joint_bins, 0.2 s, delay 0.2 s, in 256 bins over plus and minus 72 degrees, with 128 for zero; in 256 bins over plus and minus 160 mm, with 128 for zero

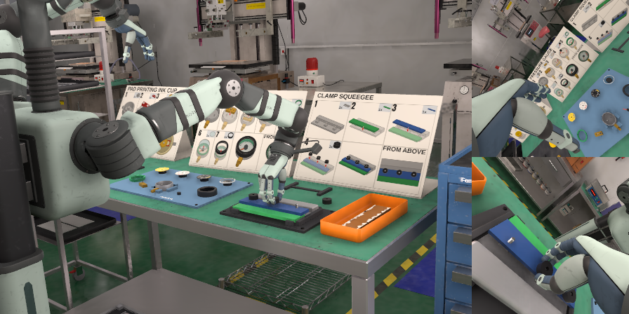R joints 115 12 -13 58 -56 -93 -139, 485 -315 847, 0 0 -100, -100 6 0, 20, tips 13 22 104, 20 54 105, 5 56 105, -9 34 53. L joints 169 17 57 86 75 -41 -28, 443 124 1218, 0 0 -100, -100 0 0, 81, tips 13 10 103, 18 -89 104, 3 -89 105, -11 -90 102. Torso joints 627. Base. Camera -610 -1126 1298, 74 63 -24, 64 -77 -6

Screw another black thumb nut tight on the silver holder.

138 139 130 143 141 149 150 12 129 130 127 128 127 128 128 127 128 128 128 127 128 128 128 128 128 128 128 255 128 128 128 128 128 128 128 128 128 128 128 128 128 128 128 128
